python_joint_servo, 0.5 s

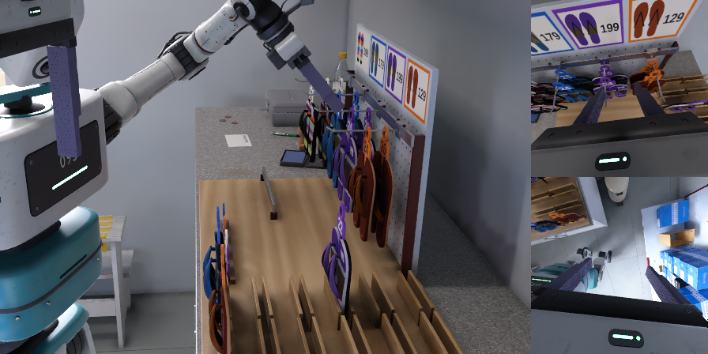R joints -2 140 39 86 -35 115 -151, 311 -311 1345, 0 0 -100, 0 -100 0, 128. L joints 136 74 -98 110 -99 97 53, 481 437 1243, 59 24 -77, 39 -92 1, 68. Torso joints 391. Base. Camera 702 -836 1572, -25 90 -36, 96 28 1
right.servo_j([-0.037, 2.445, 0.683, 1.505, -0.613, 2.010, -2.633])
right.gripper.move(0.128)
left.servo_j([2.373, 1.291, -1.711, 1.918, -1.732, 1.700, 0.933])
left.gripper.move(0.068)
torso.move(0.391)
base.move(0.000, 0.000, 0.000)

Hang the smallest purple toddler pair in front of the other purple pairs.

left.servo_j([2.339, 0.986, -1.717, 1.968, -1.617, 1.754, 1.363])
